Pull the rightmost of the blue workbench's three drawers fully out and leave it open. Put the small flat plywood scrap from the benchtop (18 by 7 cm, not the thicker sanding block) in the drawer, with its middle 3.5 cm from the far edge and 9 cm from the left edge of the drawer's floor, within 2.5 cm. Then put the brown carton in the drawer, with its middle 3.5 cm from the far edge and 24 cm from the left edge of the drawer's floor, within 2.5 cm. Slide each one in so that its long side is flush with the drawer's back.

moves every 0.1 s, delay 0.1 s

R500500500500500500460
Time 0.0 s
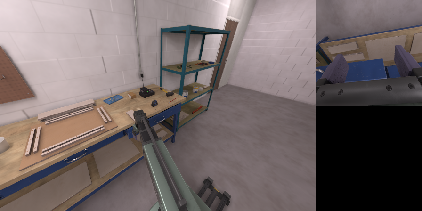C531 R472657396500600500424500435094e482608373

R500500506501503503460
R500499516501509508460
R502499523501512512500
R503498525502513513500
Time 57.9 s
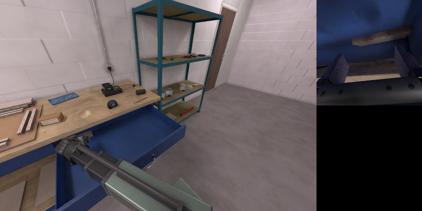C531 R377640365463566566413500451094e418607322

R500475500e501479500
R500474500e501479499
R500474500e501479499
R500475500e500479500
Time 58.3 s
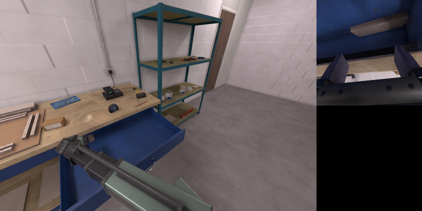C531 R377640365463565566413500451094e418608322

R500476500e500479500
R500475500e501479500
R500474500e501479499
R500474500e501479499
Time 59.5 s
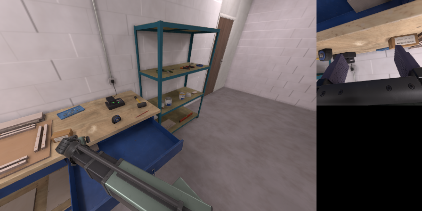C531 R377641365464567565413500451094e418608323

hold
R487500505500495500500
R473500510500488500500
R466500513500484500500
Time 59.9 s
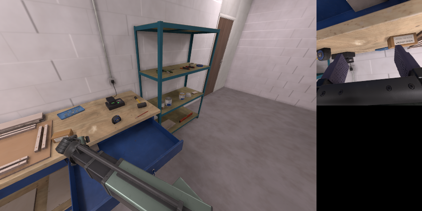C531 R373641366460567562416500446094e414608326

R464499512500483501500
R463499512500482501500
R464499512501481501500
R466499511501482501500
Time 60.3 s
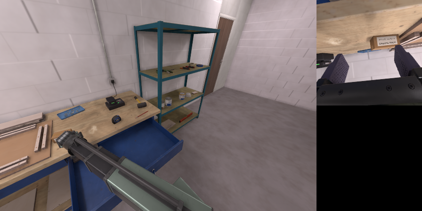C531 R355641372443566548436500423094e405608337

R467499510500482501500
R469499511500481501500
R471499510500481501500
R473499509500481500500
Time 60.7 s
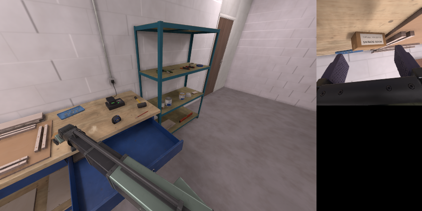C531 R341640377431566530460500408094e396608349

R475499510500482501500
R477499509500482501500
R480499509500482501500
R482499510500482500500
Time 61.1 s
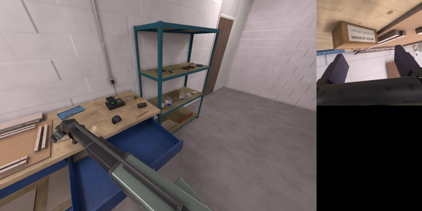C531 R332640380425565513483500401094e389608362

R484500510500481500500
R486499510500481501500
R488499511500482501500
R490499511500482500500
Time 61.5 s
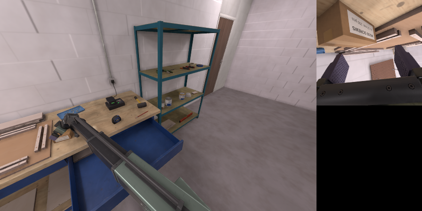C531 R325640385425565488515500401094e381608376

R493500512500482500500
R495499513500482501500
R497499512500484501500
R499500508500490500500
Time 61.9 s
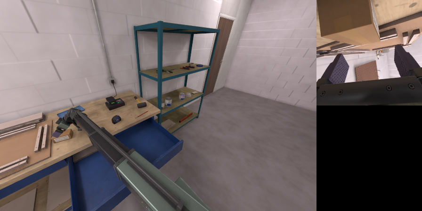C531 R322640391430564469541500409094e376608391

hold
hold
hold
hold
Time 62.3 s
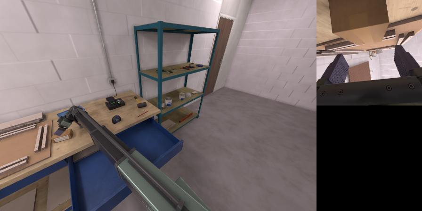C531 R322640391431564467544500410094e375608392

R500505500e500505500
R500513500e500514500
R500521500e499519500
R500525500e499522500
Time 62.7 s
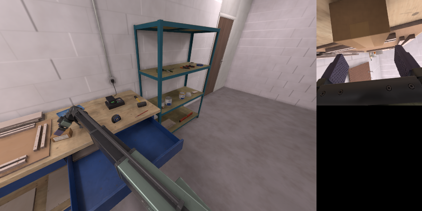C531 R322640391431565467544500410094e375608392

R500524500e499522500
R500519500e500520501
R500510500e500511501
hold
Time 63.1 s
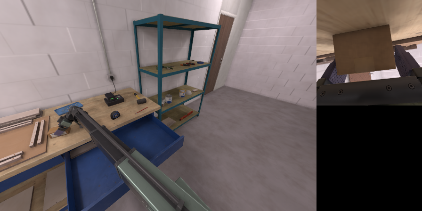C531 R322640391431564467544500410094e375608392

hold
R500500500500500500496
hold
R500500500
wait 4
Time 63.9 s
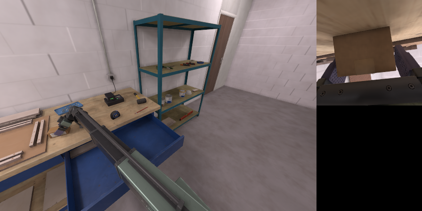C531 R322640391431564467544500410093e375608392

R500500500500500500496
hold
R500500500500500500496
hold
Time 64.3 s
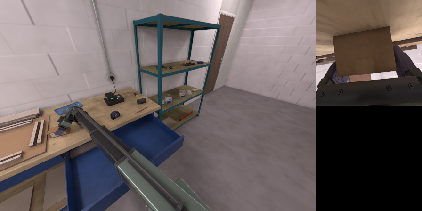C531 R322640391431564467544500410082e375608392

R500500500500500500496
hold
R500500500500500500496
hold
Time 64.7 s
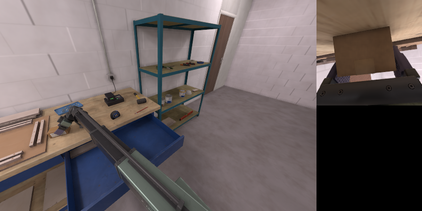C531 R322640391431564467544500410074e375608392

R500500500500500500496
hold
R500500500500500500496
hold
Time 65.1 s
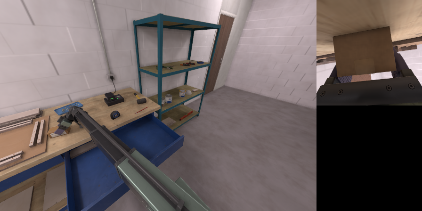C531 R322640391431564467544500410067e375608392

R500500500500500500496
hold
R500500500500500500496
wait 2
R500499500500500500505
R500493500e500494500
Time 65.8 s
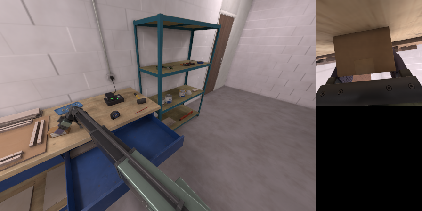C531 R322640391431564467544500410066e375608392

R500485500e500485500
R500479499e500480500
R501478500e501481501
R501484500e501487501
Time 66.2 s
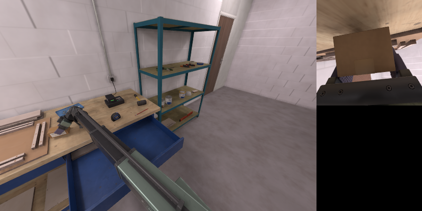C531 R322640391431565467544500410066e375608392

Re501496500
hold
hold
R501499500
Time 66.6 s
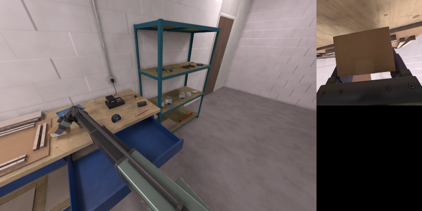C531 R322640391431565467544500410066e375608392

hold
R505499500
R517499498499499501500
R530499497499497501500
R540499496500497500500
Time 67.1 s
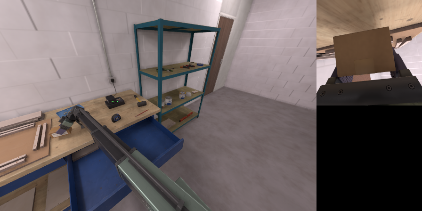C531 R329640391432564465546500411066e382608392

R545499496500497500500
R548499495500496500500
R549499496500496500500
R549499495500496500500
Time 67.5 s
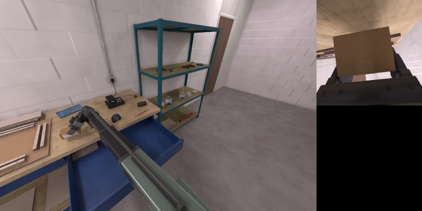C531 R350640389434564461550500414066e400608390

R550499495500496500500
R549499495500496500500
R549499496500496500500
R549499496500496500500
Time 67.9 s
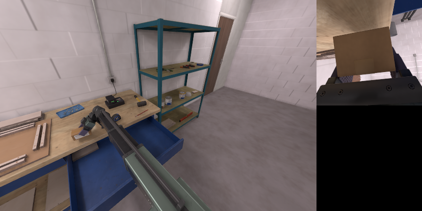C531 R372640387436564457555500417066e419608389

R549499496500496500500
R549499496500496500500
R547499496500496500500
R542499496500496500500
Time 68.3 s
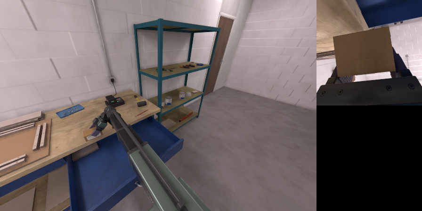C531 R393640385439564454560500420066e438608387

R535499497500497500500
R528499498500498500500
R520499498
R510499500500499500500
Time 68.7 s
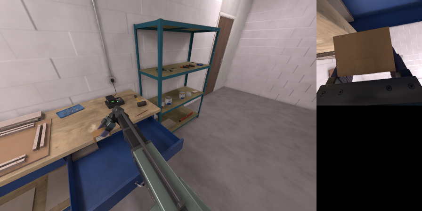C531 R405640384440564452563500422066e448608386

hold
hold
hold
R500500500
R500504500e500504500
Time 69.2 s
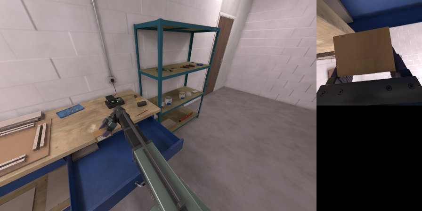C531 R406640384441564451563500423066e449608387

R500509499e500510500
R501515500e501516500
R501520500e500519500
R501524500e499522500
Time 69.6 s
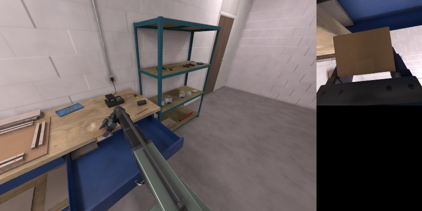C531 R406640384441564451563500423066e449608386

R500527500e498522499
R500526500e499521500
R501525500e499521500
R501524500e500521500
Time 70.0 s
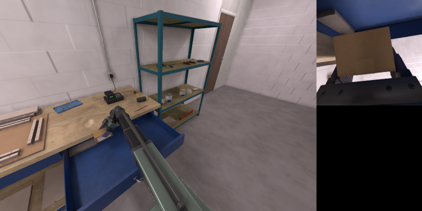C531 R406640383442566452563500423066e448608386

R501524500e500521501
R500525500e500521501
R500524501e500521501
R500523501e500521501
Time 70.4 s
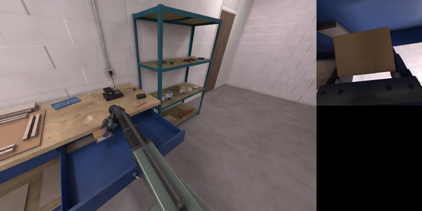C531 R406640384442565452563500423066e448608386

R501524500e501521500
R501524500e500521500
R501524500e500521500
R501525500e500521500
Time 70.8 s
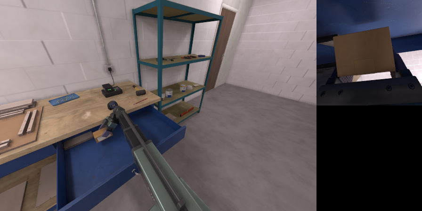C531 R406640384441565452563500423066e448608386

R501524500e500521500
R500521500e500521501
R500516500e501520502
R501510500e501513501
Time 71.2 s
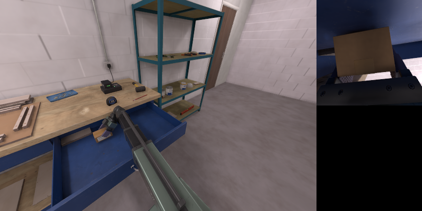C531 R406640384441564451563500423066e448608386

R501503500
hold
hold
hold
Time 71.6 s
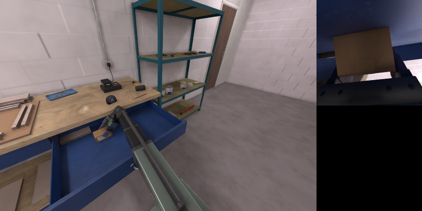C531 R406640384441564451563500423066e449608386

R500501500500500500528
hold
hold
hold
hold
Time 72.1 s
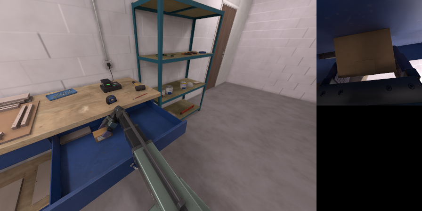C531 R406640384441564451563500423093e449608387

hold
hold
hold
R510499508
R520498515499501501500
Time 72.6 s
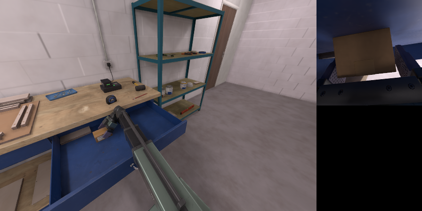C531 R408639385441564451563500423094e450608388

R530498519499504501500
R534499517500508500500
R529501506501512499500
R520503493502515497500
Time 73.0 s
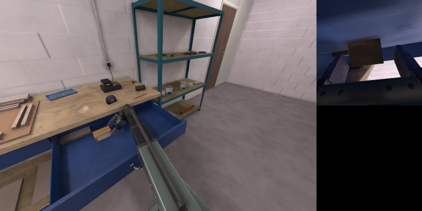C531 R422639391434564460551500414094e464608389

R513504484502517496500
R508505483501518497500
R502505488501517497500
R495504495501517498500
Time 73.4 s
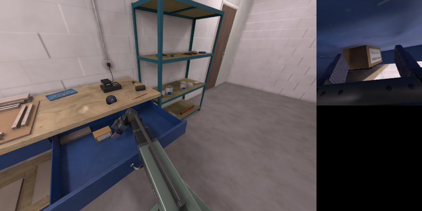C531 R425641385430567478530500405094e470608374

R487502503501518498500
R482503510500517497500
R483507511498514494500
R488510508496511491500
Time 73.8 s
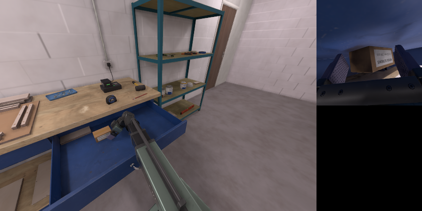C531 R418643388430571495505498400094e465608369

R493507506496513494500
R496504507497516497500
R497504509495517499500
R498503510494518501500
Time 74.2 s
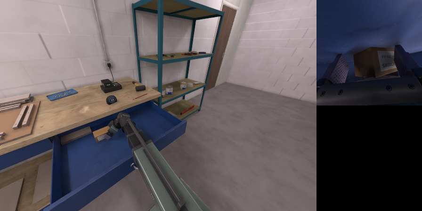C531 R415644391434574510481497402092e461608366

R499503511494519501500
R500503512494520500500
R500503512494520500500
R499503511494520501500
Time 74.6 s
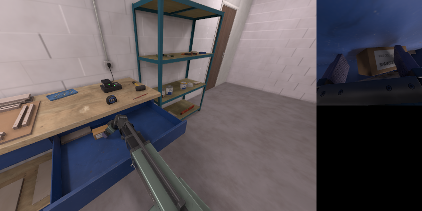C531 R413644393436573524459494409092e459608362

R498503511494520501500
R498503510495519501500
R497503510495519502500
R497503509495519502500
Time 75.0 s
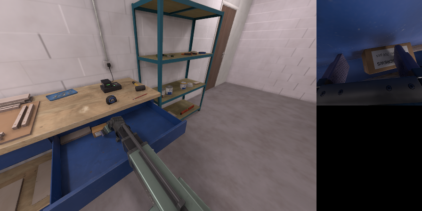C531 R411643396443572540436492424092e455608358

R496503508495519503500
R495503508495519503500
R494503507495519504500
R493503506495518505500
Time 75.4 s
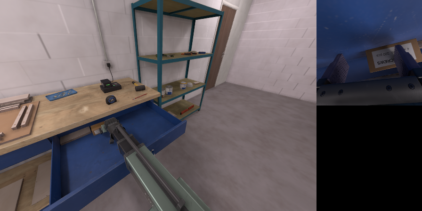C531 R410643398455571554417491444094e448608354

R491503504495518505500
R489502502495518506500
R488502500495518507500
R487502500495518508500
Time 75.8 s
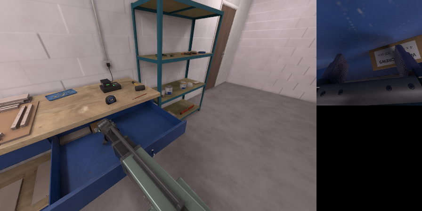C531 R408643400471571564406490468094e440608352

R486502500495518508500
R485502499496518508500
R484502497497518508500
R486502495497516508500
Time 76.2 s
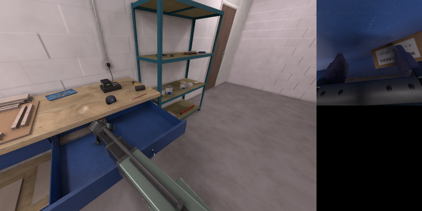C531 R404642400487570570401487494094e430608350

R496503489497509506500
R504503481497501503500
R506502479499495499500
R505500484500490496500
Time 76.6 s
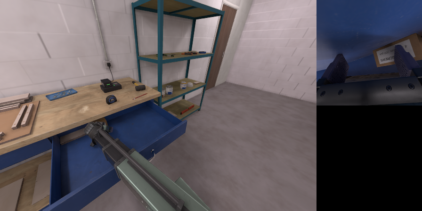C531 R405642394488569571401489495094e430608345

R503499490502487494500
R502498493502485494500
R501498494502484495500
R501498495502483497500
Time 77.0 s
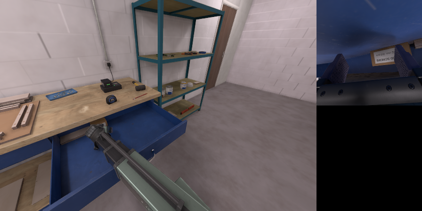C531 R406642391479568570404499472094e436608341

R502498495502482499500
R502498495501484500500
R501499497501490501500
hold
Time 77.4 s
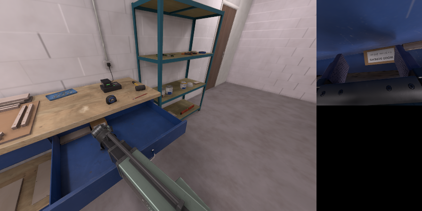C531 R407641389464567565413500451094e443608341

R500500500
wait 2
R500497500e500496500
R500491500e500491500
R500485500e500485500
